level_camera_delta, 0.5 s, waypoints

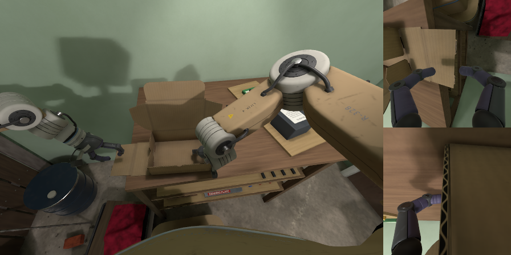R 60 537 317, -6 84 54, -99 0 -10, 6, tips 0 -14 129, 0 9 130. L -300 521 275, 42 91 4, -90 42 -9, 43, tips 0 30 130, 0 -30 131. Base. Head -9 50. Camera 541, 0 77 63, 100 0 0

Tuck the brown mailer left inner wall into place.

R501511500505500500497t500502499i500499499 L511527501501504496501t500500500i500499500 B500500500 E501500
